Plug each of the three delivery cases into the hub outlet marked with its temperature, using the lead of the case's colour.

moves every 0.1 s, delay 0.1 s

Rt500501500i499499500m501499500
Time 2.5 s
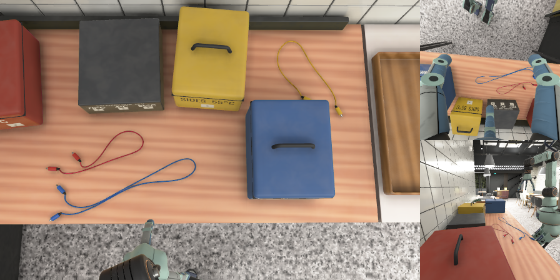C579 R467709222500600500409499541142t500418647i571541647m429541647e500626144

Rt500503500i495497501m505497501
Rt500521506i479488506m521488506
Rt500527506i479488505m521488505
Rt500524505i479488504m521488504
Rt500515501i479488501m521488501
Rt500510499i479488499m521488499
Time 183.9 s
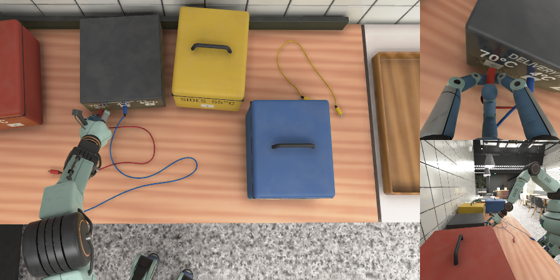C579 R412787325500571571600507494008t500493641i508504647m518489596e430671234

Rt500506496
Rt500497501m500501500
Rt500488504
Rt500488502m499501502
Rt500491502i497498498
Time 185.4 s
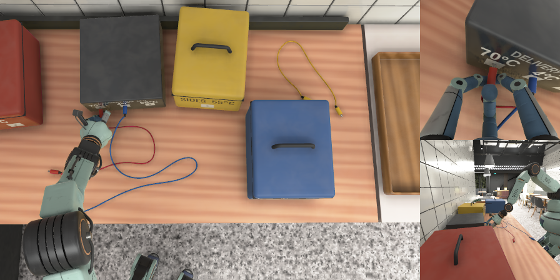C579 R412789325500571571600506494007t500495640i507505647m518489596e430672235

R500504500
hold
hold
R500500500
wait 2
Rt500493501i496497498
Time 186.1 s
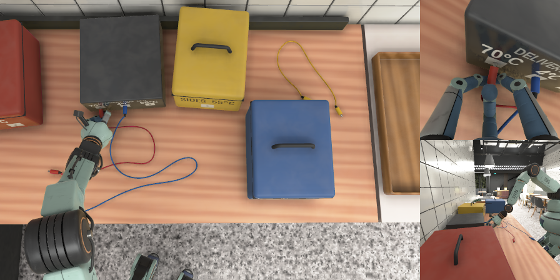C579 R412790325500571571600506494007t500495640i507505647m518489596e429673236

hold
Rt500493501i497498498
Rt500493500
Rt500493501
Rt500493500
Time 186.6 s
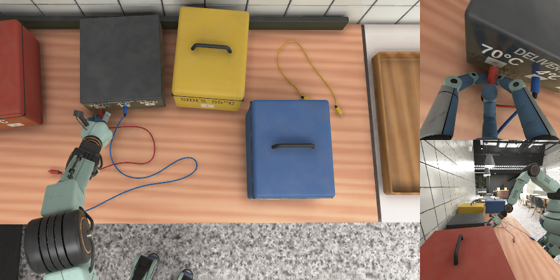C579 R412790325500571571600507494011t500485641i504502645m518489596e429673236

Rt500493500
Rt500493500
Rt500493500
Rt500493499
Rt500493499
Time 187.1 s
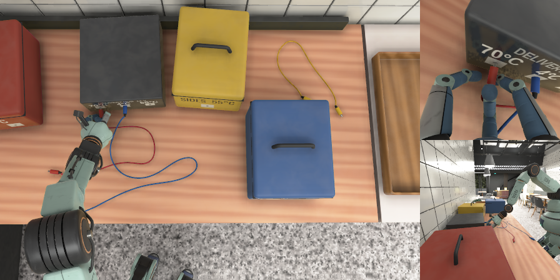C579 R412790325500571571600507494018t500474641i504502645m518489596e429673236

hold
Rt500498499
R503497500t500500499
R506495500t500501499
R505492499
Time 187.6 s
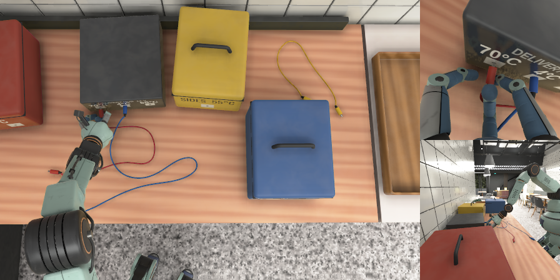C579 R413789325500571571600506494022t500469640i504502645m518489596e430673235

R503491499
R501492500
R499494501
R498497500
R497499500
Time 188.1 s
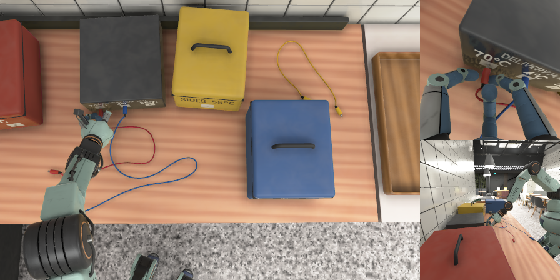C579 R413785325500571571600507494021t500469639i504503645m518489596e431670234

hold
R499500500
hold
hold
Rt500511500
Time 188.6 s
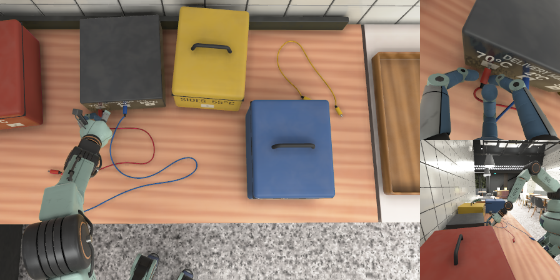C579 R413785325500571571600506494021t500469639i504503645m518489596e430669234

hold
Rt500511499
Rt500512497i500499499
Rt500514495i499497498
Rt500514494i498494496
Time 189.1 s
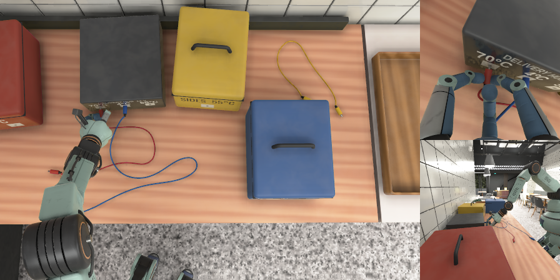C579 R413785325500571571600506494015t500482639i505506646m518489596e430669234

Rt500514494i496489495
Rt500512494i494487494
Rt500510495i494487494
hold
hold
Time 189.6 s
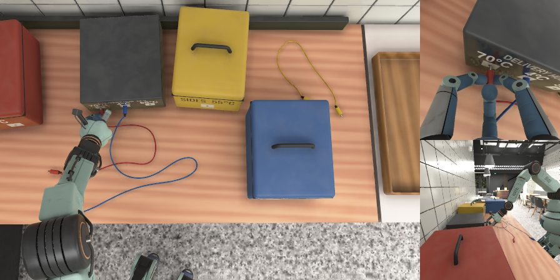C579 R413785325500571571600506494014t500486639i507509646m518489596e430669234

R500500501
R499500501500501500500
R498499501500503500500
R497499501500506500500
R498498501500507500500
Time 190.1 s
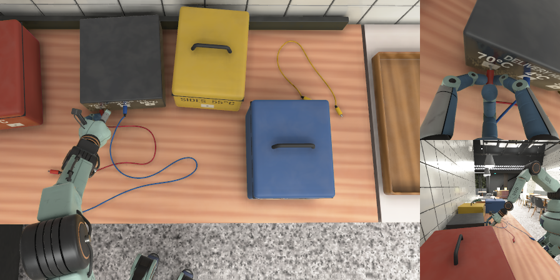C579 R412785325502571570599507491014t500486639i506509646m518489596e430670234

R498498501500507500500
R498498501500507500500
R498498501500507500500
R498497501500507500500
R498497501500507500500
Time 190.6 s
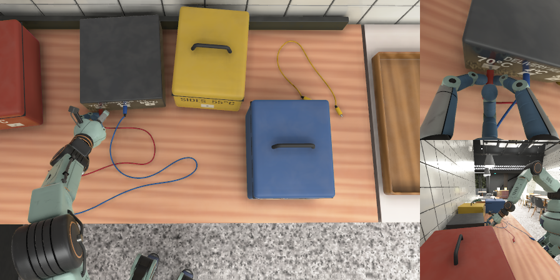C579 R411784325511571569597507478014t500486639i506509646m518489596e426670233

R498497501501507500500
R499498501501507500500
R500499500
R500499500500502500500
hold
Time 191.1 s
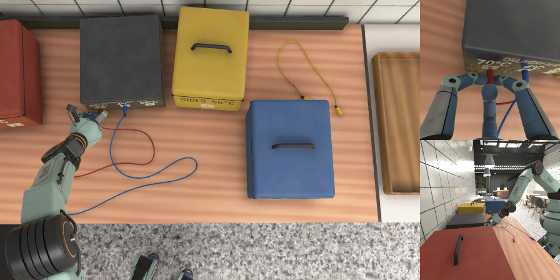C579 R410784325517571568595507469014t500486639i506509646m518489596e423671233

hold
R502500502500496500500
R503500504500494500500
R501499504500503500500
R498499503500511500500
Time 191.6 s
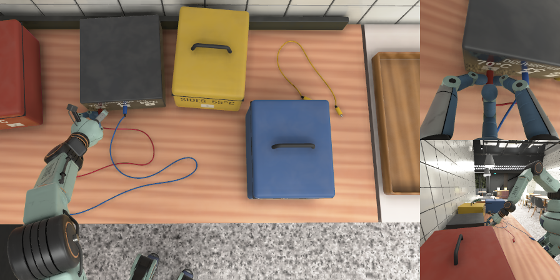C579 R411784325515571569596507472014t500486639i506509646m518489596e424670233

R499500502500502500500
R503501502500492500500
R503500502501499500500
R499500502501509500500
R499501502500506499500
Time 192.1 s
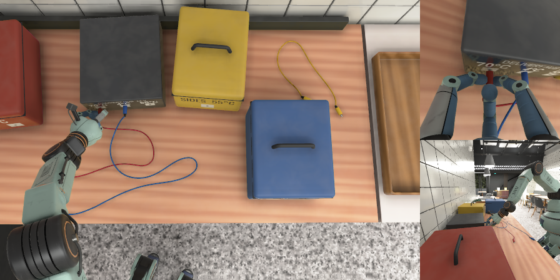C579 R410783326518571568594507468014t500486639i504510645m518489596e423671233

R502501501499498500500
R503500501500496500500
hold
R501501501500500500500
hold
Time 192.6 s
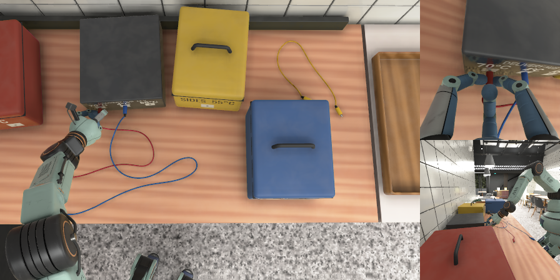C579 R410783326518571568595506468014t500486639i504509645m518489596e423671233

R502501501500500500500
R502501501500496500500
R503501501500491500500
R503501501500489500500
R503501501500488500500
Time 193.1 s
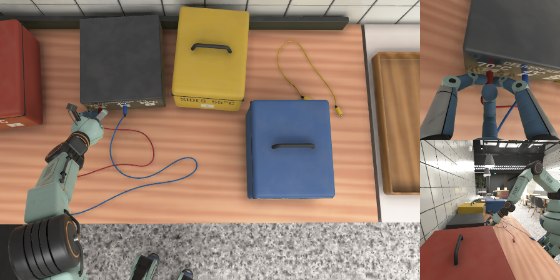C579 R410783326512571570597506477014t500486639i504509645m518489596e425671233

R502501502500489500500
R502501502500492500500
R499501502500502501500
R497501502500510501500
R499501503500503500500
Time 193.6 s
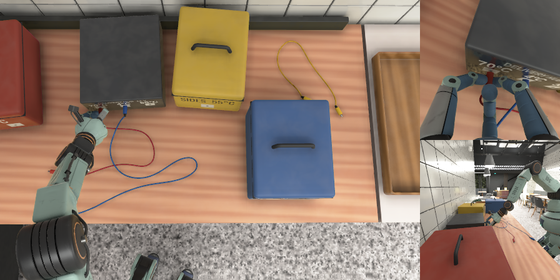C579 R411784326506571571599507485013t500486639i503509644m518489596e428670233

R503500503500492500500
R502500502500498500500
R498501502500509500500
R498501502500506500500
R501501502499497500500
